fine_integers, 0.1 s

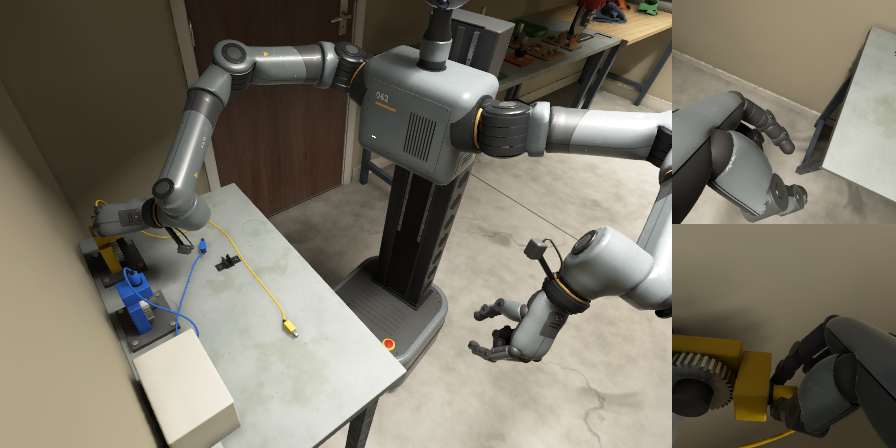R 713 -370 140, 3 -89 -46, 95 -12 29, 1, tips 13 34 123, 25 58 125, 6 45 64, -14 43 57. L 436 388 196, -8 -64 -77, -76 -46 46, 19, tips 17 -22 124, 26 -71 125, 6 -44 75, -13 -40 67. Base. Camera 881 416 769, -57 -45 -69, -65 75 5
71262,-37028,14044,17143,12661,-7358,116,1307,3409,12279,2452,5834,12458,560,4515,6351,-1354,4271,5654,43619,38787,19605,22217,-10686,2830,1927,1705,-2153,12391,2572,-7104,12454,560,-4355,7496,-1310,-4021,6669,0,0,0

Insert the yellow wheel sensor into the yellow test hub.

71259,-37013,13920,17104,12974,-7589,0,2104,6506,10885,2253,2750,10768,560,4513,6361,-1365,4267,5662,43949,38666,19572,22229,-10670,2785,1957,1671,-2153,12347,2559,-7124,12479,560,-4355,7431,-1329,-4016,6607,4,0,3
